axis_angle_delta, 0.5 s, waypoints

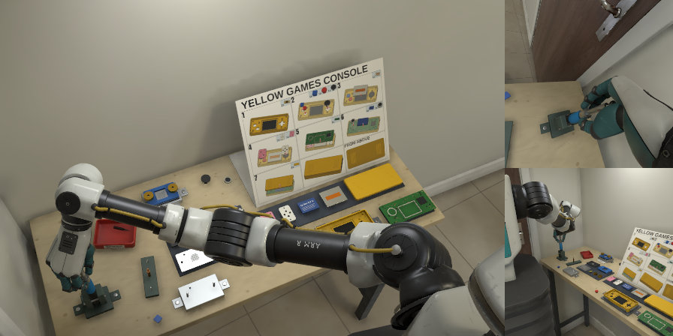R 563 -430 939, 0 0 -100, 51 86 0, 14, tips 15 32 124, 24 61 125, 6 61 125, -10 41 66, -22 39 59. Base. Camera 361 111 1993, -16 -57 -80, -97 22 4

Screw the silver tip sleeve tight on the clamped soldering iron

position: 0.0 0.0 0.0; rotation: 0.51 -0.46 -0.73 0.7; gripper: 0.0; thumb: 0.1 1.2 -0.3; index: -0.1 -0.8 -0.3; middle: 0.0 -0.6 -0.2; ring: 0.0 0.0 -0.3; little: 0.1 0.0 -0.3
base: 0.0 0.0 0.0
